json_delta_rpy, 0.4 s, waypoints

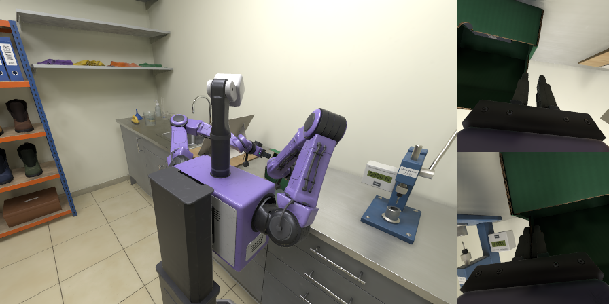R 520 -104 105, 87 -28 -42, 32 95 2, 7. L 540 130 140, 85 -22 -48, 25 97 -1, 20. Base. Camera -376 -427 579, 68 63 -37, 68 -73 2

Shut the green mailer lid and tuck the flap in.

{"right": {"position": {"x": 0.4, "y": -0.2, "z": -0.3}, "rotation": {"roll": 0.2, "pitch": -0.1, "yaw": 0.0}}, "left": {"position": {"x": 17.2, "y": -21.1, "z": 69.9}, "rotation": {"roll": 11.3, "pitch": 23.3, "yaw": 5.3}, "grip": 0.33}}
